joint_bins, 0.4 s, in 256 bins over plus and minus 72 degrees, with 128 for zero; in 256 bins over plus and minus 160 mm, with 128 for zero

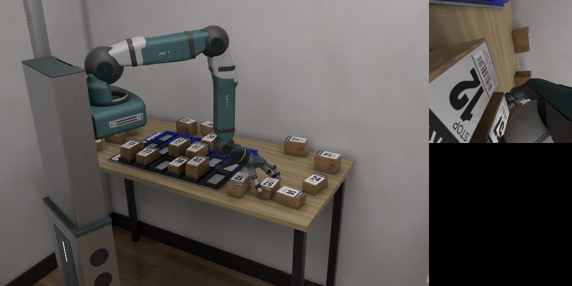R joints 24 76 106 -53 -52, 529 -232 41, 15 -59 -79, 97 25 0, 96, tips 15 -11 123, 21 104 124, 4 103 125. Torso joints 863. Base. Camera -513 -1248 851, 57 72 -40, 78 -63 -3

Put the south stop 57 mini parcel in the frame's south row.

128 130 127 128 128 237 128 133 129 128 120 131 128 127 128 128 128 128 128
